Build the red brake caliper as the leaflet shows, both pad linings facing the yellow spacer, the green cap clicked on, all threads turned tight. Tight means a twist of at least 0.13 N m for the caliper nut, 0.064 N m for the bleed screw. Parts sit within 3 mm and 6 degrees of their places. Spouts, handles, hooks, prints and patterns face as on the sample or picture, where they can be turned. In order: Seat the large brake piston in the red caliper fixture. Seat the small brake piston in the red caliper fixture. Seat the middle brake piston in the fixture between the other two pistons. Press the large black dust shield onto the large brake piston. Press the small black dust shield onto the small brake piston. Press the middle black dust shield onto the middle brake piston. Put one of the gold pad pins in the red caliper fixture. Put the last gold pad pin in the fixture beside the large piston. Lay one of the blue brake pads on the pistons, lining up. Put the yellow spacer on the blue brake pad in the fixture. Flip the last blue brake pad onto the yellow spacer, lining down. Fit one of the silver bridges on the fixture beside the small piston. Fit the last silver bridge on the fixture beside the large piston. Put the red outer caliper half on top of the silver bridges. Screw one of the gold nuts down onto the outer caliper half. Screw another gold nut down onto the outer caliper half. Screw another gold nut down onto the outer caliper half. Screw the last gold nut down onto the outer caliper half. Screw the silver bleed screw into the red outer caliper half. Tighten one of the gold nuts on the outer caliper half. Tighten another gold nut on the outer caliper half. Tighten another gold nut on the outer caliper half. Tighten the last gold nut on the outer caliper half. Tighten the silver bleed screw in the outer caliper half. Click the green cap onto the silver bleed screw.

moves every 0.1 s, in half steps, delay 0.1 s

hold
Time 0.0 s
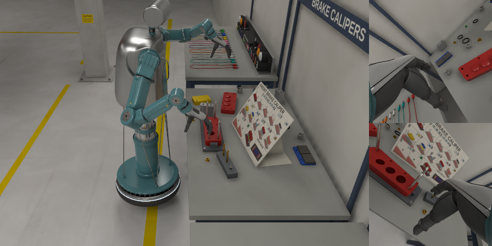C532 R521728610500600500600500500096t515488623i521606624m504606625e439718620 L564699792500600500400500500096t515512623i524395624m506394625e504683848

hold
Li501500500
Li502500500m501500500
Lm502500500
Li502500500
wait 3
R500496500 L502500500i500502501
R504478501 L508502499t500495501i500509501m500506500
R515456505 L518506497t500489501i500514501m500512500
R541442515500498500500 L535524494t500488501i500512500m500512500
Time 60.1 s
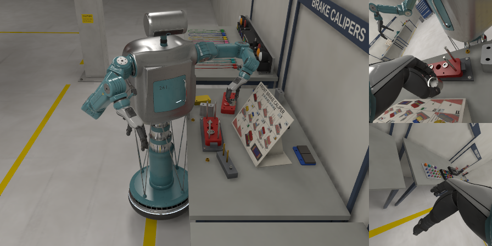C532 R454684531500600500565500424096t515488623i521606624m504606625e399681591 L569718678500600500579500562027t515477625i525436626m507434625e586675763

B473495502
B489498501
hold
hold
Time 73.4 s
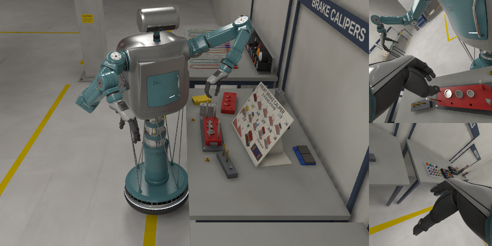C532 R448684538500600500565500424096t515488623i521606624m504606625e394680597 L542699653500600499586501551024t515473625i523434625m506434625e586631728

hold
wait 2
L502500501
L509498499501498498500
L520494499499494497500
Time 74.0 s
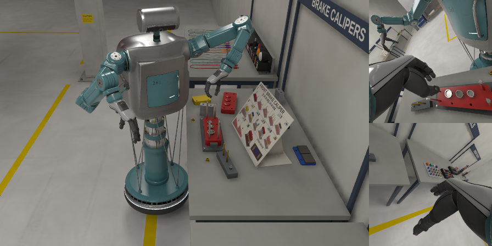C532 R448684538500600500565500424096t515488623i521606624m504606625e394680597 L542699653500600499586500551024t515473625i523434625m506434625e586631728

L530492499498490495500
L540490500498486495500
L551486502498482493500e496492533
L561482504498478493500e495492536
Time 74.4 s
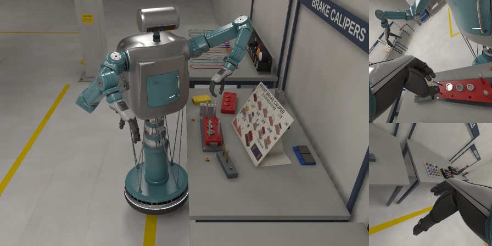C532 R448684538500600500565500424096t515488623i521606624m504606625e394680597 L549697653503600497582499558024t515473625i523434625m506434625e586631731

L570478507497474492500e494498543
L577476510497472492500e496504550
L583474517496468494500e495510552
L587474520495466496500e494512555
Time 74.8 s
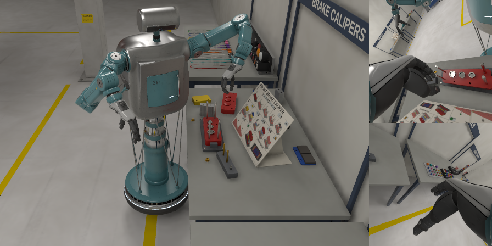C532 R448684538500600500565500424096t515488623i521606624m504606625e394680597 L567691655509599496567497575024t515473625i523434625m506434625e585632743

L589476525495464496500e494518555
L589478530494464498500e494524555
L588480533494462500500e495532554
L585484535495462502500e495534547
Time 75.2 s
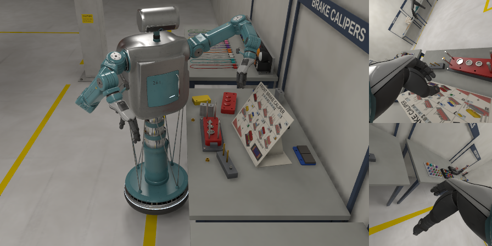C532 R448684538500600500565500424096t515488623i521606624m504606625e394680597 L586687661511599494545500590024t515473625i523434625m506434625e584637755

L581492535493462506500e497542542
L575498533495462509500e499550536
L568504530494464511500
L560510523496466511500e504558519
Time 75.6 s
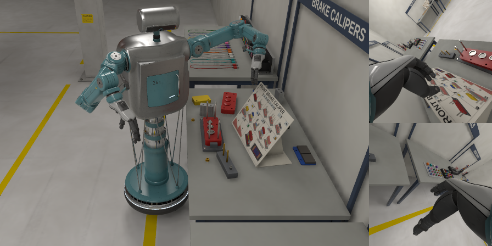C532 R448684538500600500565500424096t515488623i521606624m504606625e394680597 L602686668507599492519507598024t515473625i523434625m506434625e584648762

L553516514495470513500e505554508
L545520504497472514500e510556497
L536522495499476515500e512556485
L528520483499478515500e516552476
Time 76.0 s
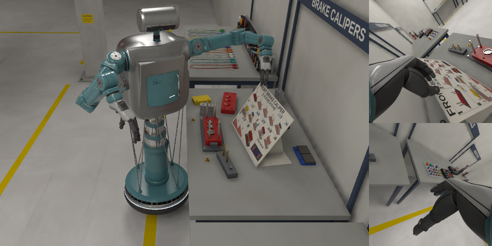C532 R448684538500600500565500424096t515488623i521606624m504606625e394680597 L611690669498599490497510599024t515473625i523434625m506434625e586660762

L523520474499480513500e517542468
L518514464502484511500e515538461
L512508457503486510500e516530453
L507504453504488506500e515522450
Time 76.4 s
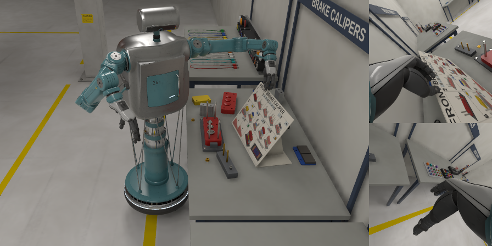C532 R448684538500600500565500424096t515488623i521606624m504606625e394680597 L615693662490599490484508598024t515473625i523434625m506434625e589668753

L504498450505490504500e516508446
L502492449506490502500e514502446
L502484449506490500500e511494449
L499480452506492496500e509488448
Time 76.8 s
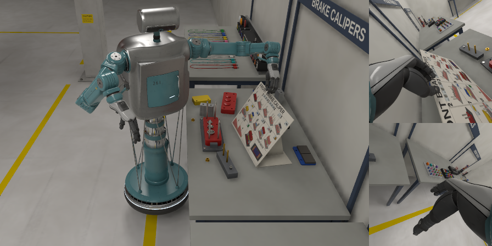C532 R448684538500600500565500424096t515488623i521606624m504606625e394680597 L615692652488599493476504597024t515473625i523434625m506434625e592669742

L500476455505492493500e507482453
L500474460505492493500e505484453
L501472464505492493500e504482456
L499472468505492493500e502474467
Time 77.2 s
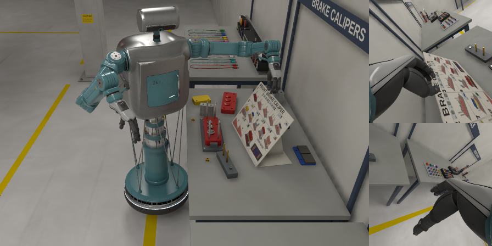C532 R448684538500600500565500424096t515488623i521606624m504606625e394680597 L615686643493600497471501596024t515473625i523434625m506434625e593665732

L499474474505492493500e501478468
L501476479503494493500e500478478
L502478484503496493500
L501482487502496494500
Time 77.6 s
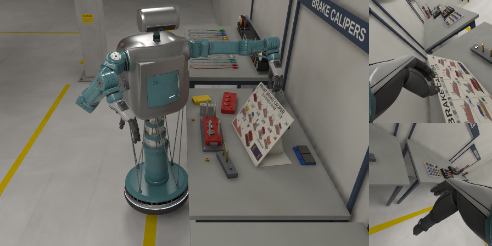C532 R448684538500600500565500424096t515488623i521606624m504606625e394680597 L616681639498600499467500594024t515473625i523434625m506434625e594660726

L500488489501496496500
hold
L501498498
hold
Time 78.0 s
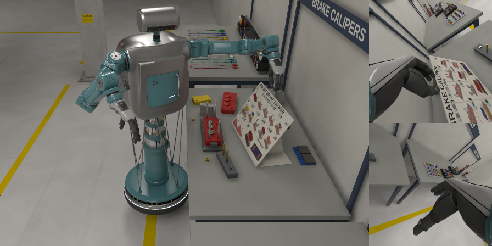C532 R448684538500600500565500424096t515488623i521606624m504606625e394680597 L616680637500600500465500594024t515473625i523434625m506434625e593660725

hold
L507500511t500502499i500498500m500498500
L514504525t500507499i500492500m500493500
L526522544500502500500t500513500i500487500m500487500
L535542560500504500500t500517500i500483500m500483500
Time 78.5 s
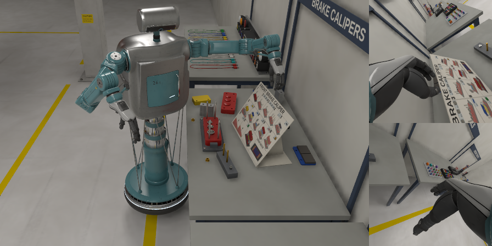C532 R448684538500600500565500424096t515488623i521606624m504606625e394680597 L619681642500600500466500594036t515479624i523427625m507427625e594661729

L541554571500508500500t500514500i500487500
L546560577500512500500
L547564580500512500500m500497500
L547566580500512500500t500501500
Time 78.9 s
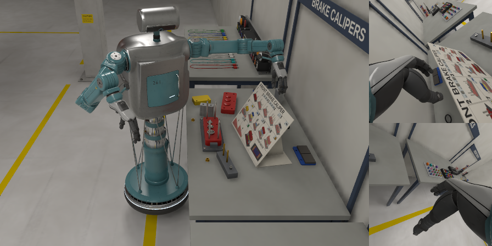C532 R448684538500600500565500424096t515488623i521606624m504606625e394680597 L627692656500600500471500596062t515492624i523415625m507415625e593664740

L542566580500512500500
L537566583500512500500
L528566585500512500500
L520566587500512500500
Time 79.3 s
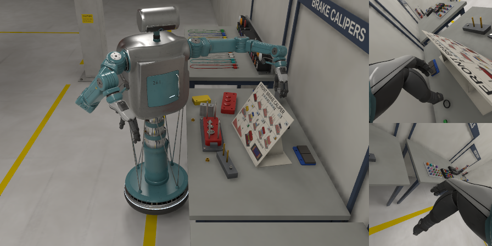C532 R448684538500600500565500424096t515488623i521606624m504606625e394680597 L636708675500600500481500598063t515492624i523415625m507414625e589665755

L509566589500512500500
L500566590500514500500
L491564591500514500500
L489564592502512501500
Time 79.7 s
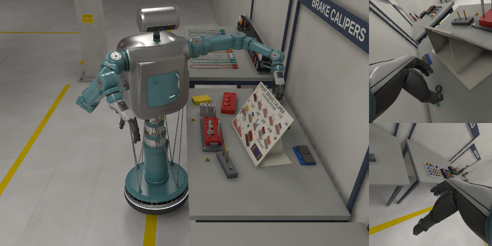C532 R448684538500600500565500424096t515488623i521606624m504606625e394680597 L636721694500600499490501600063t515492624i523415625m507414625e584662765

L487564591502512501500e479492537
L486566589500512500500
L488566583500510500500
L489566579500508500500
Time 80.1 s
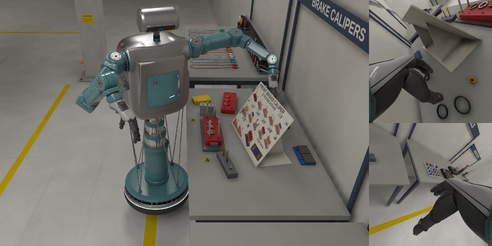C532 R448684538500600500565500424096t515488623i521606624m504606625e394680597 L633735713500600500498500600063t515492624i523415625m507414625e580660771

L491560557
L496550533
L498530512503502499500
hold
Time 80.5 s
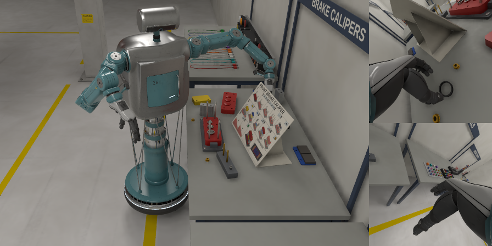C532 R448684538500600500565500424096t515488623i521606624m504606625e394680597 L632745721500600500500500600063t515492624i523415625m507414625e581661772

L498502499
hold
hold
L500520500
L500540500499500502500
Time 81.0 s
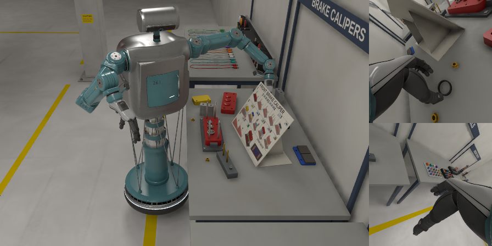C532 R448684538500600500565500424096t515488623i521606624m504606625e394680597 L632746721501600500501500600063t515492624i523415625m507414625e581661772

L502548501
L502544501
L499536502
L499528502
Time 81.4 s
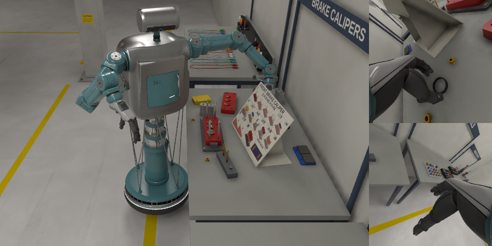C532 R448684538500600500565500424096t515488623i521606624m504606625e394680597 L632754721500600500501500600063t515492624i523415625m507414625e583665767

L499522502
L500518500
L501514498
L501510498
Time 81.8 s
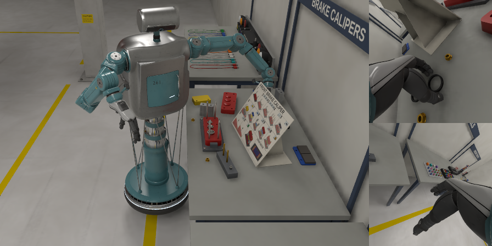C532 R448684538500600500565500424096t515488623i521606624m504606625e394680597 L632760722500600500500500600063t515492624i523415625m507414625e585667765

hold
hold
hold
hold
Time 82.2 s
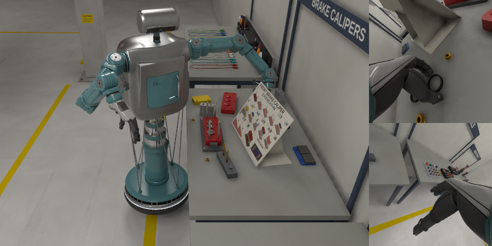C532 R448684538500600500565500424096t515488623i521606624m504606625e394681597 L632760721500600500501500600062t515492624i523415625m507415625e584668765

L500502500t500496500i500503500m500502500
L500500500t500494500i500505500m500505500
Li500505500
Lt500495500i500505500m500505500
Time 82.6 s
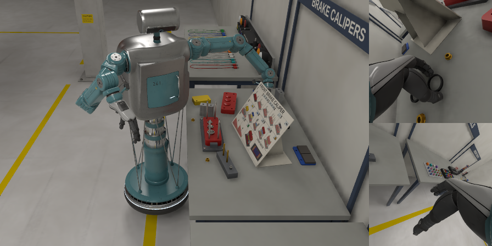C532 R448684538500600500565500424096t515488623i521606624m504606625e394681597 L632760721500600500501500600055t515488624i523418625m507418625e584668765

Lt500496500i500505500m500504500
Lt500496500i500505500m500504500
L500500500t500496500i500505500m500504500
Lt500496500i500505500m500504500
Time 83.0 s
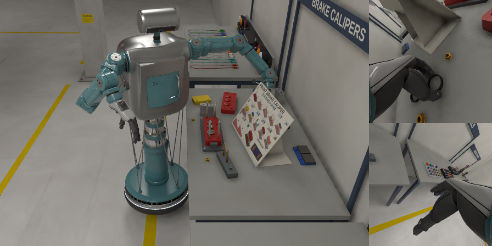C532 R448684538500600500565500424096t515488623i521606624m504606625e394681597 L632760721500600500501500600047t515485624i524423625m507423625e584668765

Lt500501500i500499500m500504500
Lt500499500i500501500m500499500
Lt500497500m500499500
hold
Lm500501500
Li500502500
hold
L498492499
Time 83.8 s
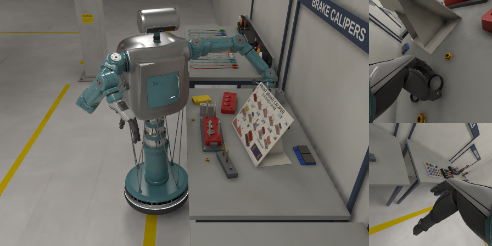C532 R448684538500600500565500424096t515488623i521606624m504606625e394681597 L632760721500600500501500600046t515485624i524424626m507424625e584668765

L497478501
L491456501
L475434499
L458418499
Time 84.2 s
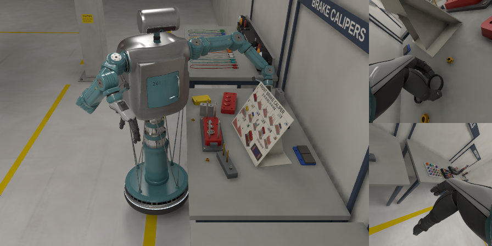C532 R448684538500600500565500424096t515488623i521606624m504606625e394681597 L630751721500600500500500600046t515485624i524424626m507424625e581664771

L442410501
L434408500
L431408502
L429408501
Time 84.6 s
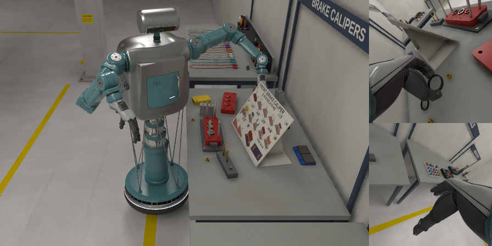C532 R448684538500600500565500424096t515488623i521606624m504606625e394681597 L619735721501600500500500600046t515485624i524424626m507424625e572655781

L427410500
L428410498
L428410498499502502500
L424416492499512502500
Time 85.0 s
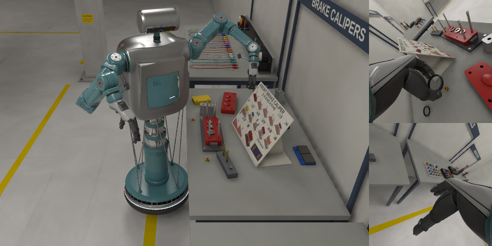C532 R448684538500600500565500424096t515488623i521606624m504606625e394681597 L602713721501600500501500600046t515485624i524424626m507424625e555641791

L417426483499528502500
L411444470499542502500
L405462457499550502500
L403480446499554502500
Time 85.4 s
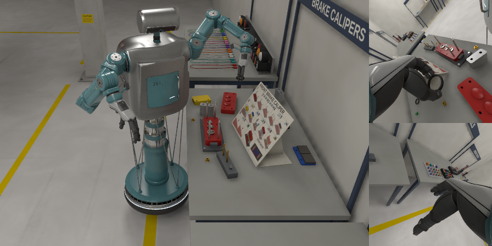C532 R448684538500600500565500424096t515488623i521606624m504606625e394681597 L583701716501600500527499596046t515485624i524424626m507424625e550639793

L405492436499556502500
L409498429499558502500
L414502422499556502500
L420502418499556502500
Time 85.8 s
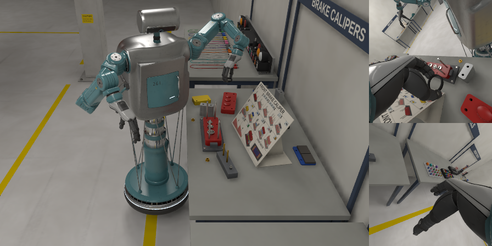C532 R448684538500600500565500424096t515488623i521606624m504606625e394681597 L564700701501600501563499578046t515485624i524424626m507424625e563643786

L426504412499556502500
L434512409497546501500
L444526404497530501500
L455540404499516502500
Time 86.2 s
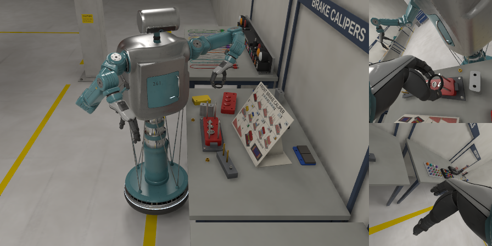C532 R448684538500600500565500424096t515488623i521606624m504606625e394681597 L551701685501600500584499555046t515485624i524424626m507424625e582656769

L465556406
L476568410
L484574413
L490578415
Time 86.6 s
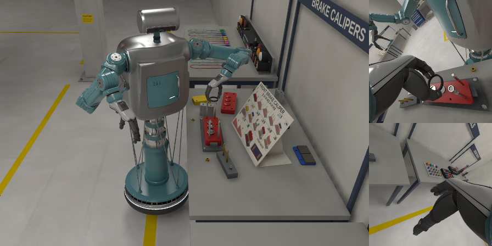C532 R448684538500600500565500424096t515488623i521606624m504606625e394681597 L544716663500600501586500551046t515485624i524424626m507424625e591683737

L491580415
L491580417
L492580420
L494576436
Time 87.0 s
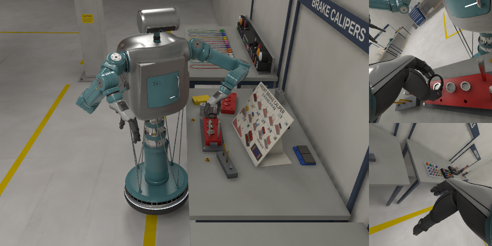C532 R448684538500600500565500424096t515488623i521606624m504606625e394681597 L542732646500600501586500551046t515485624i524424626m507424625e587695721

L496566460
L499546480
L500522494
L501506498498500499500
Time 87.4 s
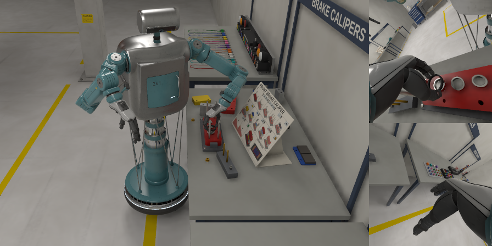C532 R448684538500600500565500424096t515488623i521606624m504606625e394681597 L542742640500600501586500551046t515485624i524424626m507424625e584699717

hold
hold
L498512499503500499500
L496524499503500497500
L496524499
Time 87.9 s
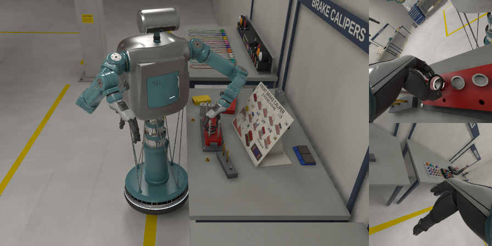C532 R448684538500600500565500424096t515488623i521606624m504606625e394681597 L542744640501600501586499551046t515485624i524424626m507424625e583701717

L500514500
L502506501
hold
hold
